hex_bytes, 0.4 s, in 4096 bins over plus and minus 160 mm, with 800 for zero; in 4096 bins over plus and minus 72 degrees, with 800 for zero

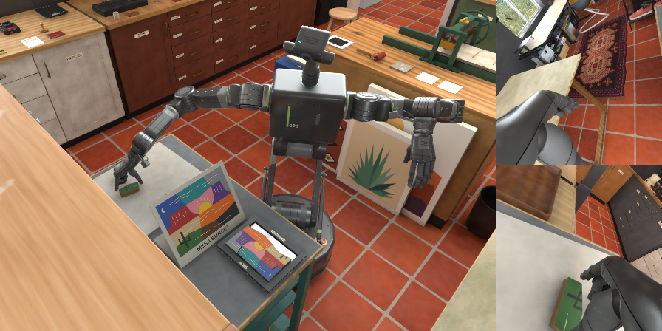R -499 1144 1096, 0 100 0, -91 0 -40, 65, tips 15 -9 124, 15 98 126, 6 44 74, -10 40 66, -22 39 59. L 562 870 910, 0 100 0, 14 0 99, 96, tips 15 12 123, 21 -106 124, 4 -106 125, -13 -107 122, -28 -104 102. Base. Camera 1913, 1 68 73, 100 -1 0

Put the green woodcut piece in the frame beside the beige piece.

8077FD88E80080080053B800800800800800800800800800800800800800800800800800800800800800000800800800800800800800800800800800800800800800800800800
